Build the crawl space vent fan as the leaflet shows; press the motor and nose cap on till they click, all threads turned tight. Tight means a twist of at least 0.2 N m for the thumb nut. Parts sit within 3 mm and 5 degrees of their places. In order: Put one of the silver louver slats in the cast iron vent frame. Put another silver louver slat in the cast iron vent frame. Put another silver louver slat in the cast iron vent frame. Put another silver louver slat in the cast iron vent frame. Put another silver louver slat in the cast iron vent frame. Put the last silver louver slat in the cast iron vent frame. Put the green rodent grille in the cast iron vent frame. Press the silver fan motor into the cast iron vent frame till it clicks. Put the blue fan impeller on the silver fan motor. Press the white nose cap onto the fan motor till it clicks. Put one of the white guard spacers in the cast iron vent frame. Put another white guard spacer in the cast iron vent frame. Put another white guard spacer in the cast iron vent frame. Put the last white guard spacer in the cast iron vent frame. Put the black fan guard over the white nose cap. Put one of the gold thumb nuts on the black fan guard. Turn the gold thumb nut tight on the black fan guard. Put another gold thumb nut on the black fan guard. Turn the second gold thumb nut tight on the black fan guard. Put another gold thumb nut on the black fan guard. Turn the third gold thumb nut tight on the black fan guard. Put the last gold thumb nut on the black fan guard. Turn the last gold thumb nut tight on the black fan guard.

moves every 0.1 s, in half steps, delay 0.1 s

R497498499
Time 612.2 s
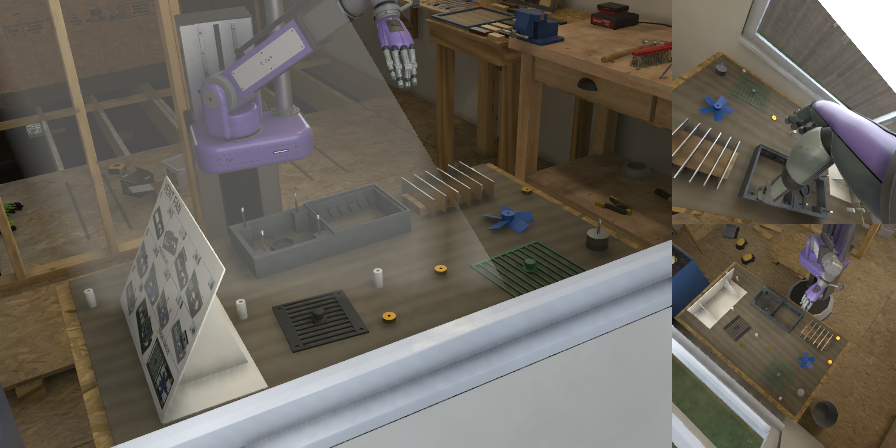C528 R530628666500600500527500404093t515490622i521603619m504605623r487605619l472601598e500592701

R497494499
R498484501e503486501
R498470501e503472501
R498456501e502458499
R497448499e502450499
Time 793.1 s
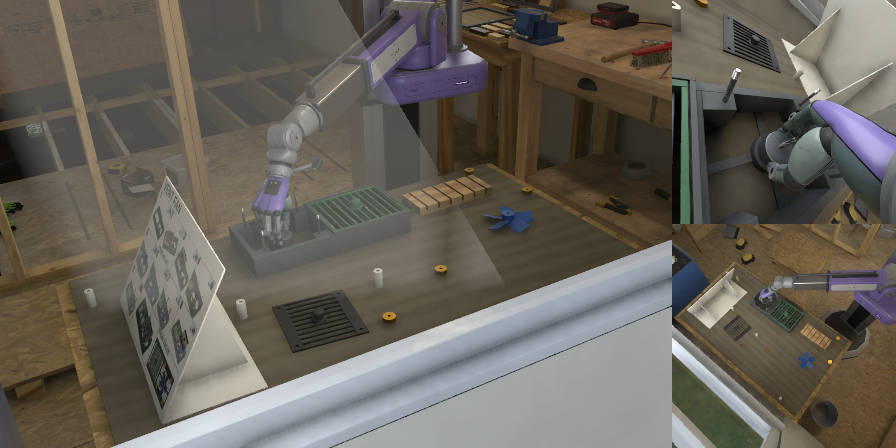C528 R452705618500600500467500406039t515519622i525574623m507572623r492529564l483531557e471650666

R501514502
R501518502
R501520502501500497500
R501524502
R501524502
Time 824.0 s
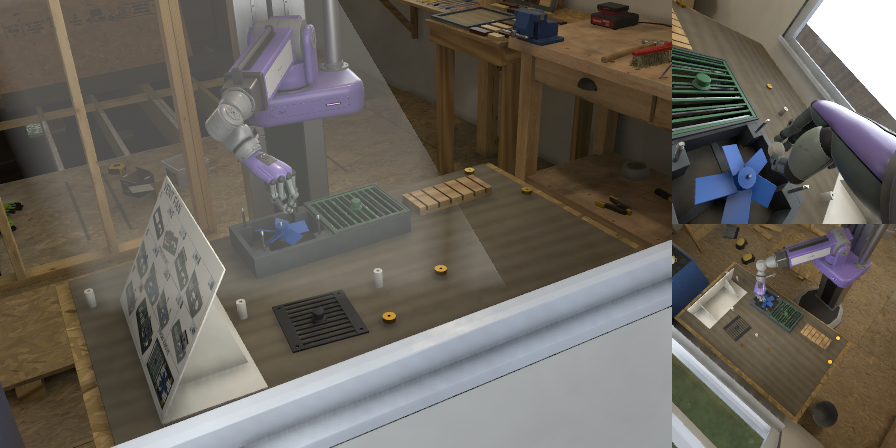C528 R457682613513599490584484448013t516530621i523561623m506557623r492529564l483531556e432635653

R481534520503494501500
R494530505
R496520502t499512497i499495499m499494497
R498510501
hold
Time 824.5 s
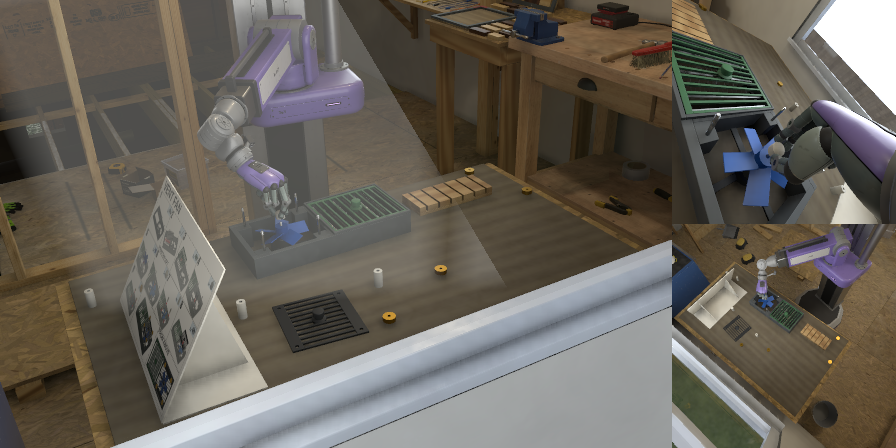C528 R453689617513599492586485451014t515530622i523561623m506557623r492529564l483531556e427640656

R500502500t501512496
hold
hold
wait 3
R501500502
hold
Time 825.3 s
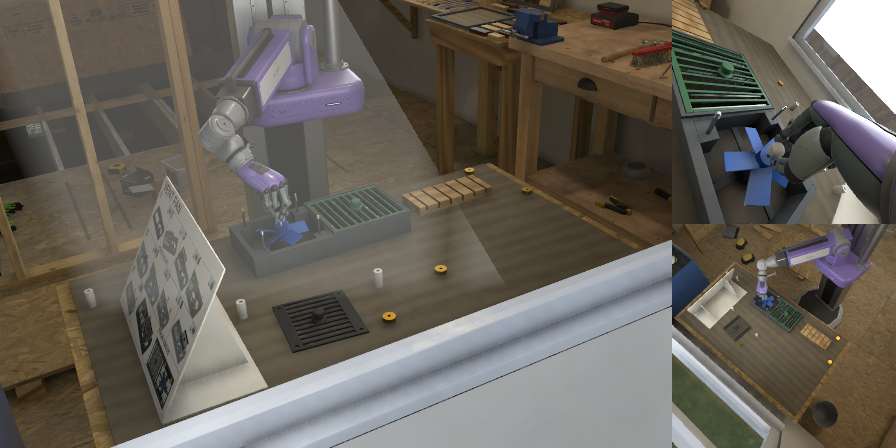C528 R453690617513599492586485451014t515530622i523561623m505557623r492529564l483531556e427640656

hold
hold
R500502500
R500506500501500502500
R501508497
R502508499501500502500
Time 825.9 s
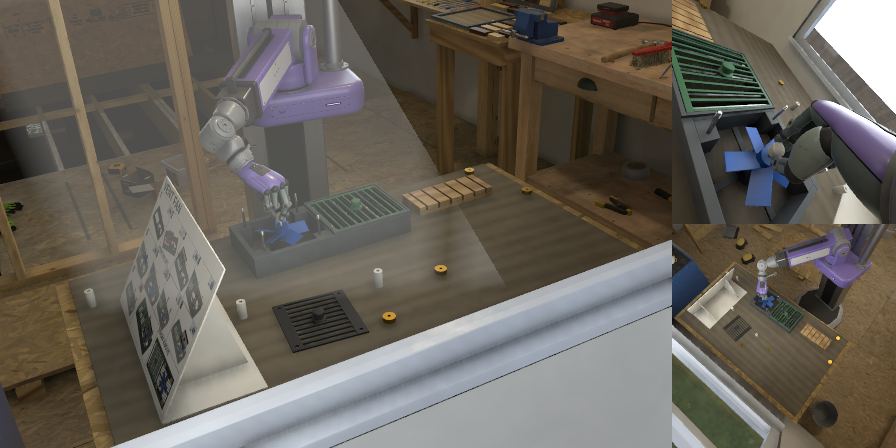C528 R453691617512599492586485451014t515530622i523561623m505557623r492529564l483531556e427641656

R500508500
R498510501
R500498500t501515495i499493498m500492497
Rt501514495
hold
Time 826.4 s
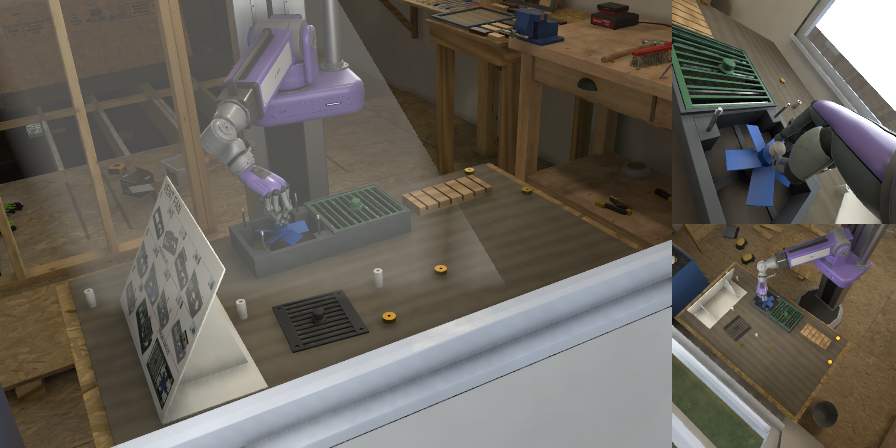C528 R453692617511599492586486451014t515531621i524562623m505558623r492529564l483531556e428642655

hold
R499498503
hold
Rt501511497i499494499m500493497
R499500498
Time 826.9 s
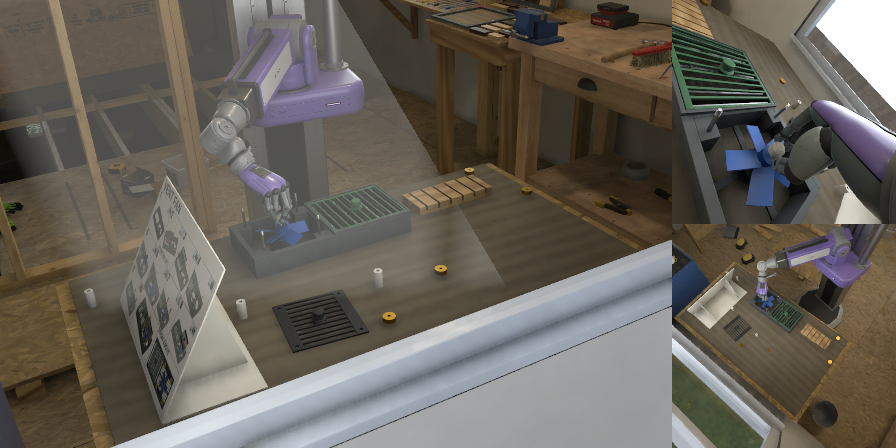C528 R453692617511599492586486451013t515531621i524561622m506557623r492529564l483531556e428642655

R501502497
hold
R501500502t500513496
R500500504t501515495i499493498m500492496
Rt501517494m500491496
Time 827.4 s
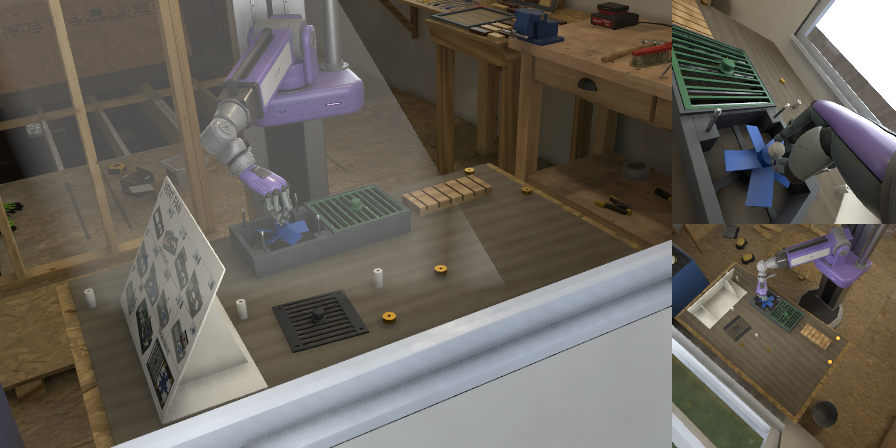C528 R454692617511599492586486451014t515530622i524561623m506557623r492529564l483531556e428642655

R497502504t502518494i498492498
hold
R496500502t502517494
R497500499
R498502496
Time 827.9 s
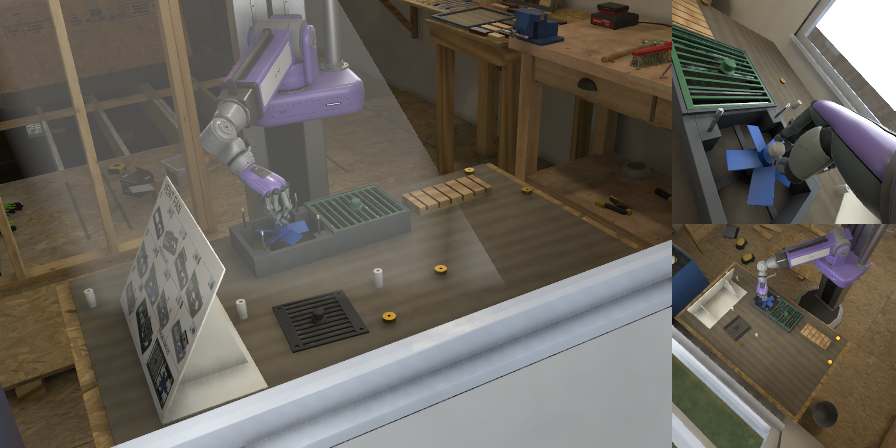C528 R453692617511599492586486451013t514531622i523561623m506557623r492529564l483531556e427642655

hold
R501500497
R502500499
R501500502t501515495i499492498
Rt501513496i499494499m499493497
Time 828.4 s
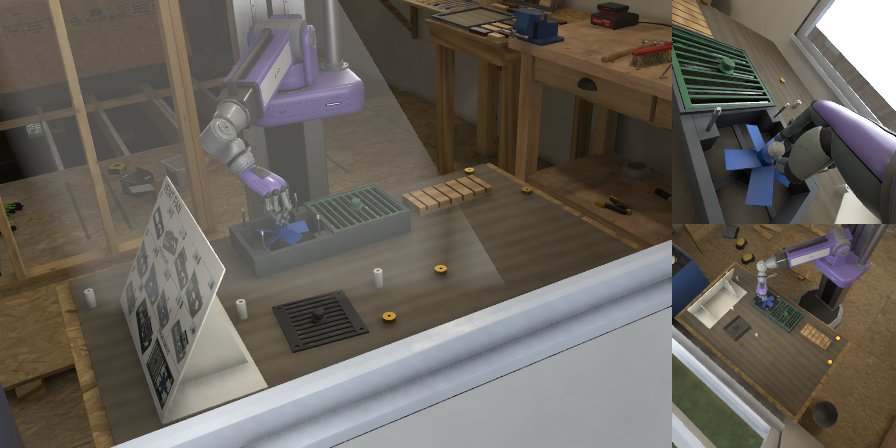C528 R453692617511599493586486451013t515530622i523561623m506557623r492529564l483531556e428642655

Rt501512496
hold
hold
hold
R501504502
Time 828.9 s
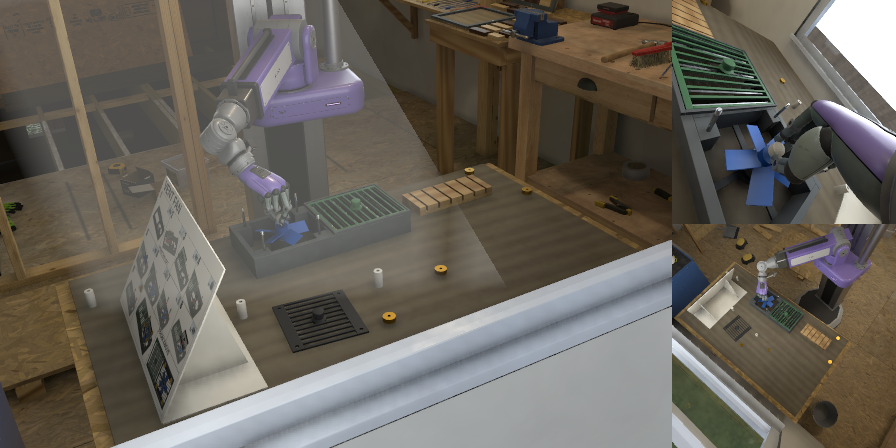C528 R453692617511599492586486451014t515530622i523561623m506557623r492529564l483531556e428642655

R501506502
R501506502t501514495m500493496
R501506502t502516494i499493498m500492496
Rt502518494i499492498m500491496
hold
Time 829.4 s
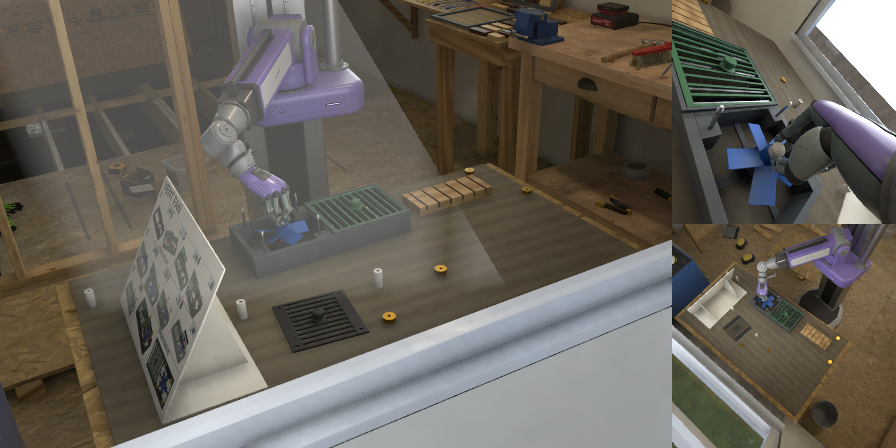C528 R453693617511599492586486451013t514530621i523560622m506556623r492529564l483531556e428643655

hold
Rt503518494
Rt504522492i498491498m499490495
R498502501
R498504501t504523491
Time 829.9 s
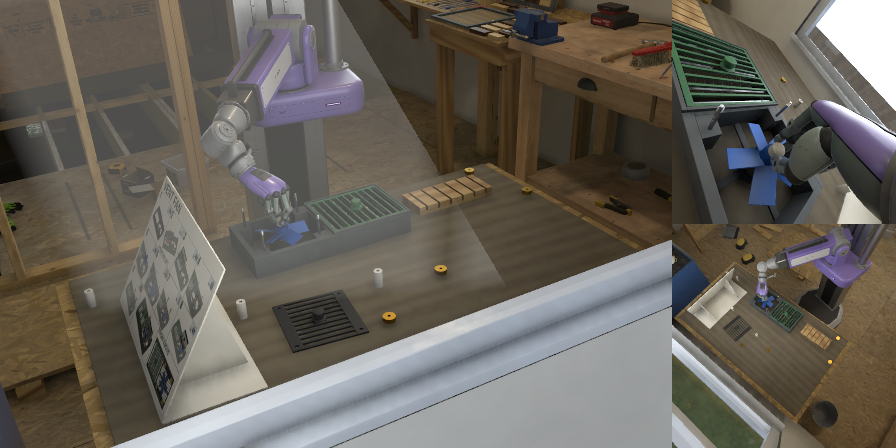C528 R453693617511599492586486451013t514530622i524560622m506556623r492529564l483531556e428643655

R500506500t503521492
R500506500
R500508500t503522491m500490495
hold
R501508502i498490497
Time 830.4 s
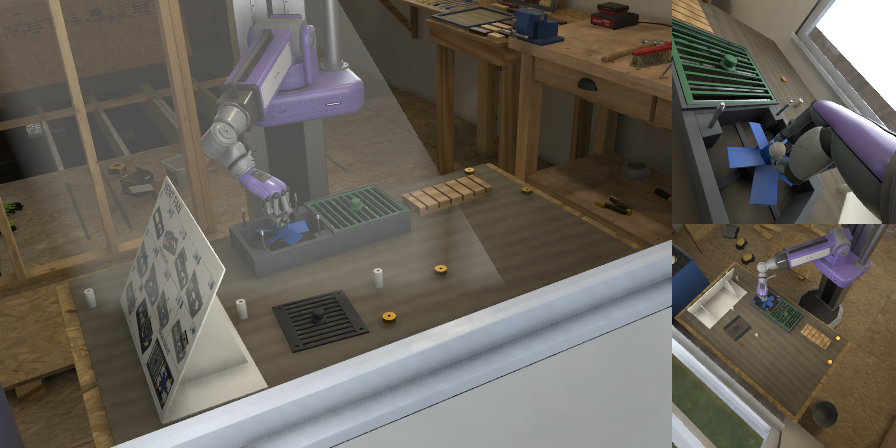C528 R453694617512599492586486451012t514530621i523560622m505556622r492529564l483531556e427644655

hold
hold
R500502500
R497500499
R498498501
R500494500
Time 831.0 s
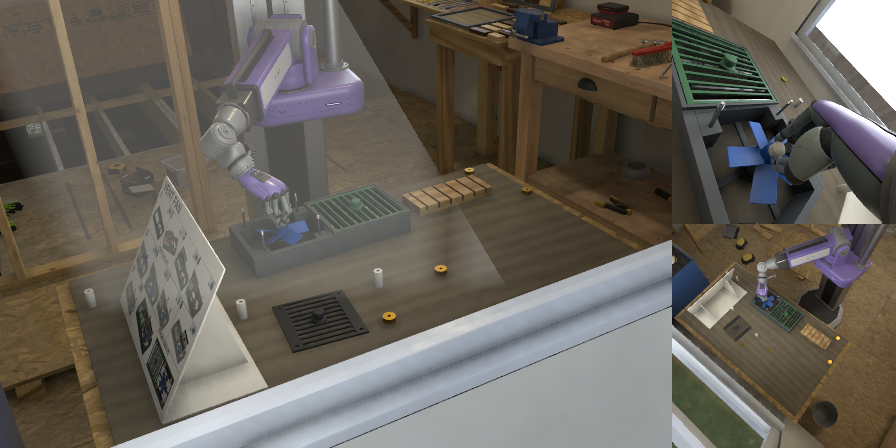C528 R453694617512599492586486451013t515530621i523560622m506556622r492529564l483531556e427644655

Rt503519493i499491497m500492496
Rt502517494i499493498m500493497
Rt502519493i499491497m500492496
Rt502521492i498490497m500491495
Rt503522491m500490495
hold
Rt502517494i498492498m499493497
Rt500506498i500497499m499497499r500500499
R499494503t499500500i501500500m499500500r500500501
Rt500499500i500501500m500501500r499500500
R498488501r500500499
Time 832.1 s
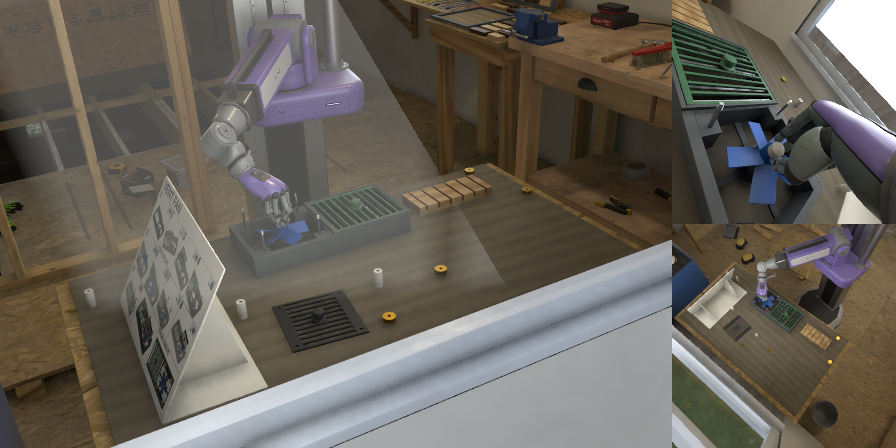C528 R453694617511599492586486451015t515529622i524561622m506557623r492529564l483531556e427643655

R498466501r500500499
R500440500t500498500i500502500m500502500
R499418494500502500500t500495500i500507500m500509500r500500503l500500502
R497410484500504500500t500497500i500508500m500511500l500500508
R491432453501512502500r499501509l500500510
